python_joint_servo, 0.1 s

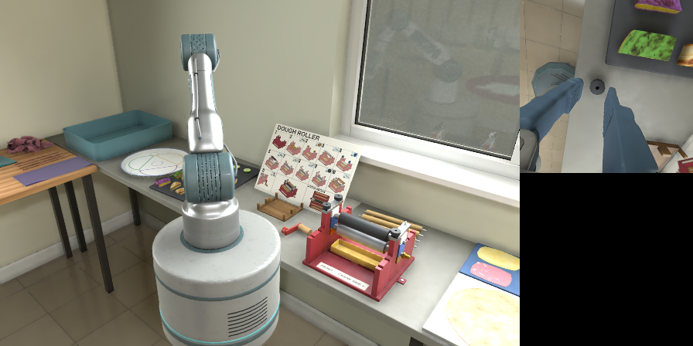R joints 23 44 120 -14 13 156, 452 -191 42, 1 -7 -100, 27 -96 7, 38. Torso joints 253. Base. Camera -828 380 838, 77 -48 -43, -53 -85 0
arm.servo_j([0.395, 0.775, 2.098, -0.249, 0.233, 2.717])
arm.gripper.move(0.038)
torso.move(0.253)
base.move(0.000, 0.000, 0.000)

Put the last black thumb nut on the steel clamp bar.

arm.servo_j([0.395, 0.797, 2.093, -0.267, 0.217, 2.736])
